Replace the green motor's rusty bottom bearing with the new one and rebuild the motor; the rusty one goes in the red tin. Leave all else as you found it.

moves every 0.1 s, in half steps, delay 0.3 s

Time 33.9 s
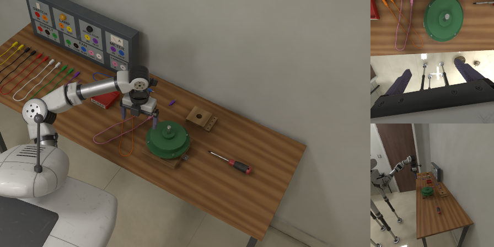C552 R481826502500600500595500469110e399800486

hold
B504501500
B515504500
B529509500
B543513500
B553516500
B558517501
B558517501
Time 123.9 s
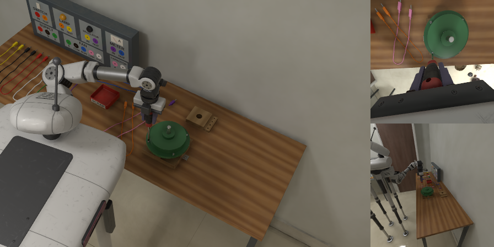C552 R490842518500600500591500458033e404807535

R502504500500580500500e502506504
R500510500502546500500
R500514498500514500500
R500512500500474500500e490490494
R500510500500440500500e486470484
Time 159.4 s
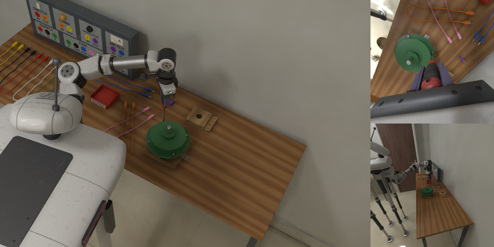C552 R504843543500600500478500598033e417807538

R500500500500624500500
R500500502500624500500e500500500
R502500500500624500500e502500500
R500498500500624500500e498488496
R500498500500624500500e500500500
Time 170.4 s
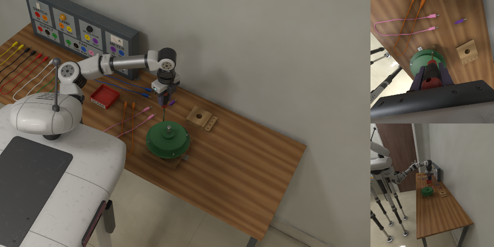C552 R504842543500600500578500563033e417808538

R500498502500624500500e500498500
R500500500500624500500e500500500
R502500500500622500500
R502502500500604500500
R500504500500580500500e500512504
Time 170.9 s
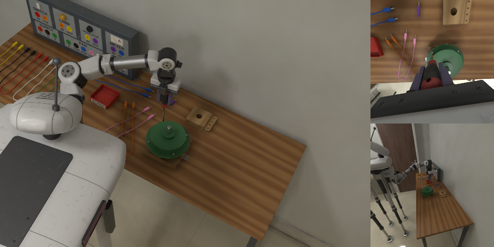C552 R504842543500600500591500458033e417808538

R500510500502546500500e492492496
R500514500500514500500e490484494
R500512500500474500500e492484494
R500510502500440500500e492482492
R500510500500408500500e492474488
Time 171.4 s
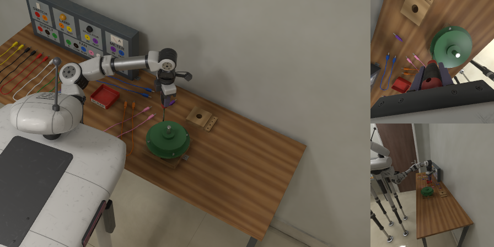C552 R504843543499600500533500405033e418810539

R500508502500388500500e492482492
R500508500500378500500
R500508500498376500500
R500508500498376500500e494486492
R500508500498384500500e496498498
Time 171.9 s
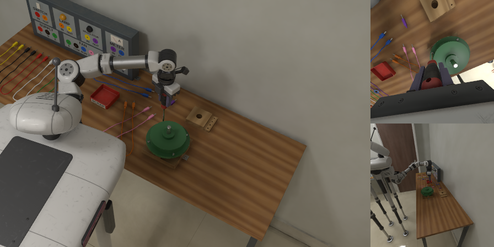C552 R504843543500600500578501438033e416803537

R500508500498424500500
hold
hold
hold
R502498500
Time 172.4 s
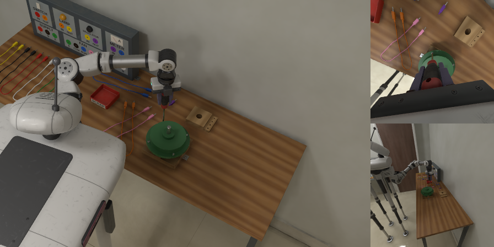C552 R504843543500600500596500528033e416799535

R502492500500506500500
R502490500500546500500
R500494500500592498500
R500500500500616500500
R500500500500620500500
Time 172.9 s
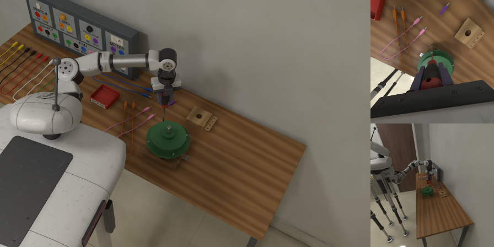C552 R504842543499600500597501526033e416799535

R500500500500622500500e508530512
R500500500500618500500e502506502
R500502500500602500500
R500504500500580500500e502510504
R500510500500546500500
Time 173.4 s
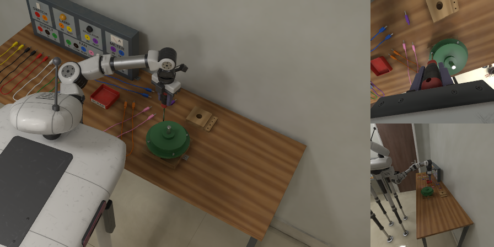C552 R504842543500600500572500430033e418808538

R500514500502512500500
R500512500500474500500
R500510502500442500500
R500510502500412500500
R500510500500392500500
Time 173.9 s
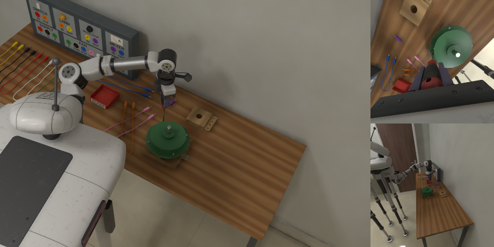C552 R504843543500600500534500406033e418810539

R500508500500382500500e494478490
R500508500498382500500
R500508502498382500500
R500508500498382500500
R500508500498380500500e496488494
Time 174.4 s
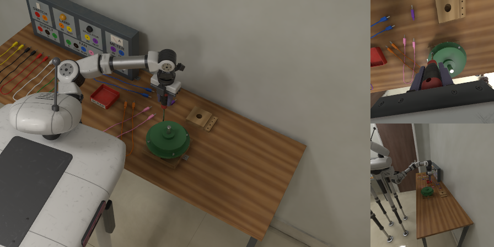C552 R504843543500600501593500463033e416804537

R502508498500382500500e498508504
R502508498498382500500e498506502
R502508500498382498500e498508502
R502508500498380498500e496504500
R502508500498382498500e498508504
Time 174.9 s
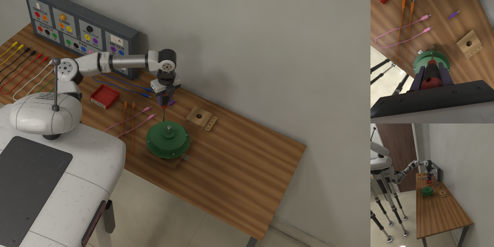C552 R504843543499600501579500561033e416799535

R502508500500382498500e496504502
R502508500500382498500e498508504
R502508500500380498500e498502500
R502508500500382498500e498506502
R502508500500382498500e498500500
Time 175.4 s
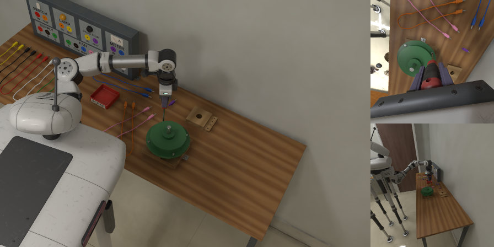C552 R504843543500600500487500599033e416799535

R502508502500382498500e500506502
R502508502500380498500e500502500
R502508502500382498500e500506502
R502508502500382500500e500500500
R502508502500382500500e500506504
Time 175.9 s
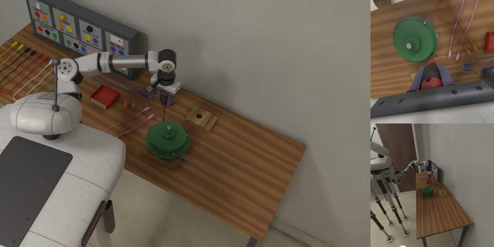C552 R504843543500600500408500539033e416799535

R502508502500380500500e498502502
R502508502500380500500e498506502
R500506502500382500500e498494496
R500506502500390500500
R500506502500428500500
